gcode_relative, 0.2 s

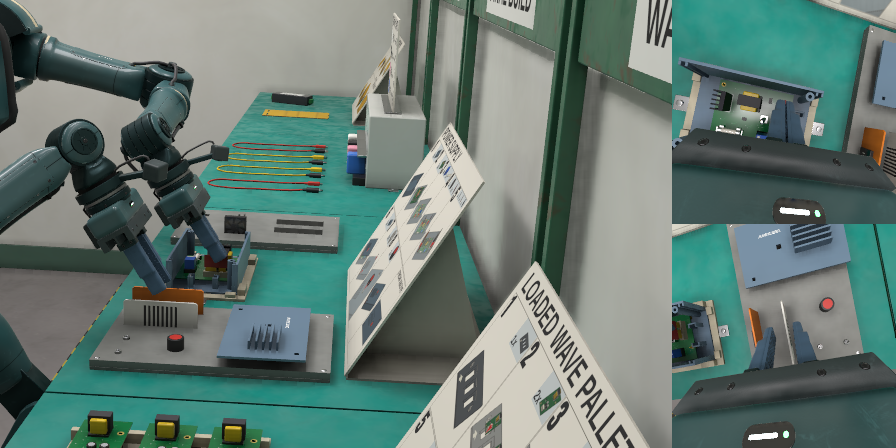R 437 -251 80, 52 0 -85, 0 -100 0, 25. L 490 -44 57, 54 0 -84, 0 -100 0, 1. Base. Camera 674 -1444 508, 0 96 -27, 100 2 5

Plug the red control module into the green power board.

T2 G91 G1 X-0.1 Y-0.3 Z-5.3 A0.0 B0.0 C0.0 S0.3
